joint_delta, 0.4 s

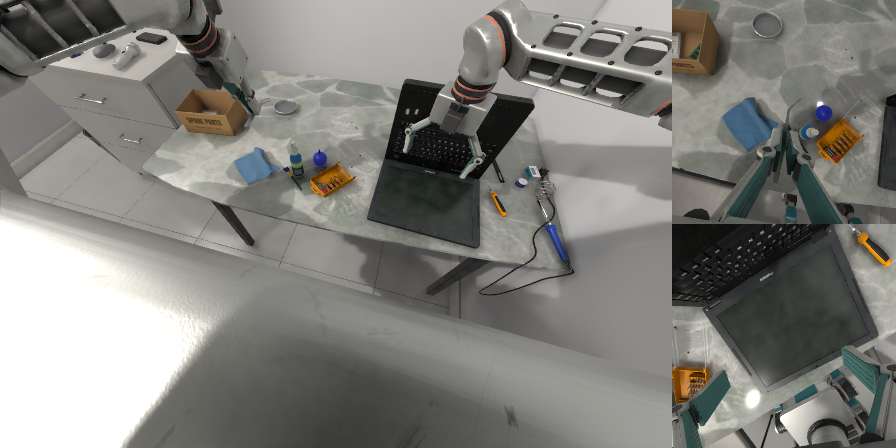R joints 95 20 -97 81 -118 103 -131, 600 -110 174, 0 0 -100, -34 -94 0, 144. L joints 89 65 -78 116 106 -102 83, 575 366 261, 41 0 -91, 0 -100 0, 7. Torso joints 281. Camera 115 18 601, 48 14 -87, 27 -96 0

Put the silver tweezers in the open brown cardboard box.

R500500500500500500500501 L542537535376574449387493
